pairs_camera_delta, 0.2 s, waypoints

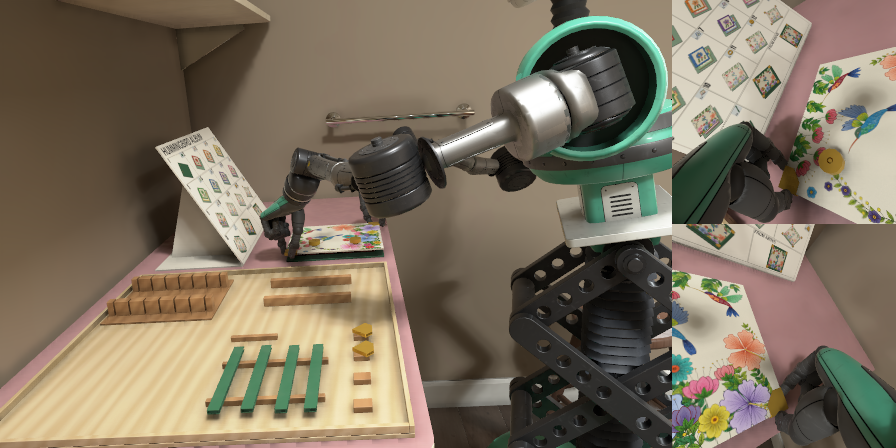R 96 -6 1388, 9 96 28, -65 -16 74, 7, tips 7 33 123, 15 65 126, 7 45 63, -10 42 56, -22 42 51. L -99 55 1213, 5 97 26, 69 15 -71, 10, tips 5 -30 124, 15 -67 126, 7 -45 63, -10 -42 57, -22 -42 51. Base. Camera 385, -7 -96 -26

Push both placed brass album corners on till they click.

R: position x=-5 y=+2 z=-8 rotation rx=-0.8 ry=-1.0 rz=+0.4 grip=-7 thumb thumb_x=+9 thumb_y=+11 thumb_z=-2 index index_x=+3 index_y=-14 index_z=-4 middle middle_x=+0 middle_y=+0 middle_z=+0 ring ring_x=+0 ring_y=+0 ring_z=+0 little little_x=+0 little_y=+0 little_z=+0 | L: position x=+14 y=-5 z=+12 rotation rx=+1.0 ry=+1.7 rz=-0.9 grip=-10 thumb thumb_x=+11 thumb_y=-18 thumb_z=-4 index index_x=+4 index_y=+21 index_z=-6 middle middle_x=+0 middle_y=+0 middle_z=+1 ring ring_x=+0 ring_y=+0 ring_z=+0 little little_x=+0 little_y=+0 little_z=+1 | base forward=+0 left=+0 turn_left=+0.0
